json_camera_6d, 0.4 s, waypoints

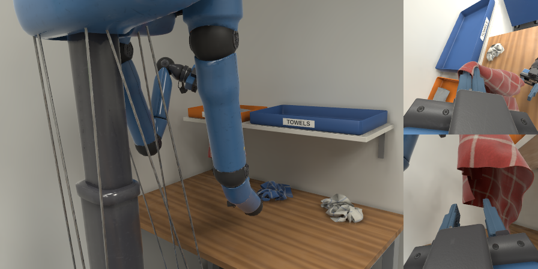R 87 118 1421, -42 -60 68, 89 -14 43, 45. L 63 -187 1413, 93 37 -3, -34 83 -45, 5. Camera 623, -5 -98 -20
{"right": {"position": [0.087, 0.118, 1.421], "rotation": [0.163, -0.789, -0.593, 0.894, -0.136, 0.427], "gripper": 0.045}, "left": {"position": [0.063, -0.187, 1.413], "rotation": [0.144, -0.424, -0.894, -0.344, 0.826, -0.447], "gripper": 0.005}}

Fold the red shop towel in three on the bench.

{"right": {"position": [0.069, 0.093, 1.451], "rotation": [0.200, -0.768, -0.608, 0.875, -0.139, 0.464], "gripper": 0.045}, "left": {"position": [0.063, -0.187, 1.412], "rotation": [0.144, -0.424, -0.894, -0.344, 0.826, -0.447], "gripper": 0.000}}
